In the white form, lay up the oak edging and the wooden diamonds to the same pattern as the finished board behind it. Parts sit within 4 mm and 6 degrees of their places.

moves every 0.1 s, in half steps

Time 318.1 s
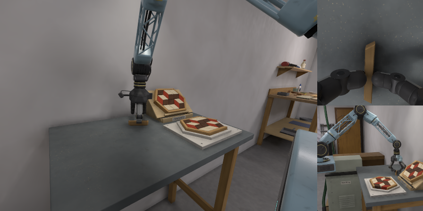C514 R477563432500600500483500599006t500483659i530622659m500512661r470622659e506416351

Rt500502497i500496503m500494496r500496503
Rt500503498i500492506r500493506
R500492500t500504498i500492506m500494497r500493505
R500482500i500495504r500495504
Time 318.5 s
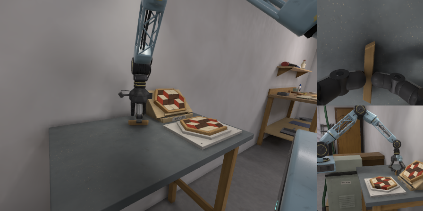C514 R476562432500600500483500599006t500482658i530609669m500512660r470612667e506416351

R500466500i500499501r500496503
R502448500i500500499r500494504
R502426499i500499500r500497502
R504408499
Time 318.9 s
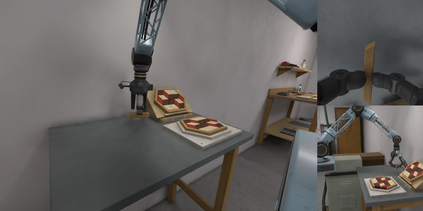C514 R477549431500600500483500598006t500482658i530608670m500512660r470607671e510410347

R511392498i500493504r500499501
R517384496
R533384491e544446455
R553396486i500496502r500501499e550448454
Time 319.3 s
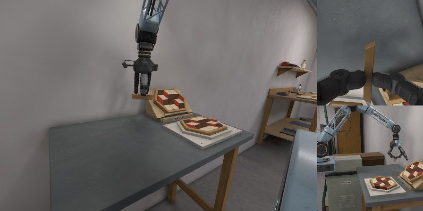C514 R482525430500600500483500599006t500482658i530601674m500512660r470607671e519399338

R581436478
R605476474i500497501r500501499
R618496471i500497501r500497502
R620500471500502500500
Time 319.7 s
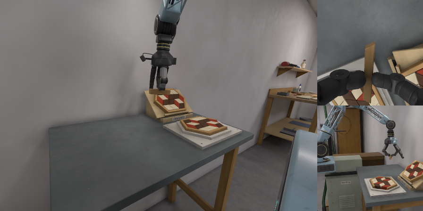C514 R505519424499600500483500599006t500482658i530597675m500512660r470606671e532389331

R620500471500516500500i500497501r500496502
R622500474499534498500r500499500
R622500480499548498500r500499500
R621500486498556500500r500497501
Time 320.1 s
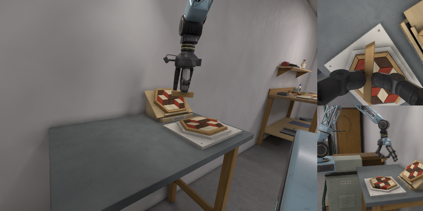C514 R531519419499600500511500599006t500482658i530595676m500512660r470603673e544382326

R622500496498558500500r500495502
R622500505499558498500r500495502e516496504
R620500514499556498500r500495502e506502516
R618500524500556498500e501508529
